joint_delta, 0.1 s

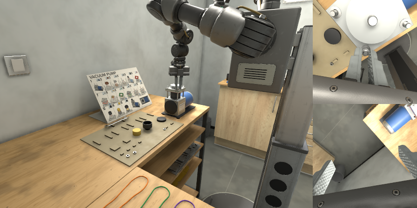R joints 170 37 -125 120 -83 60 -172, 338 -302 532, 0 0 -100, 53 85 1, 110. L joints 113 -4 -116 106 -57 15 -33, 437 -5 192, 0 0 -100, -78 -62 0, 12. Torso joints 821. Base. Camera -8 886 444, 53 -78 -34, -83 -56 0

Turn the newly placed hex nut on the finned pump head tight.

R500501500500500500499500 L527487459501553516178496 B500500500
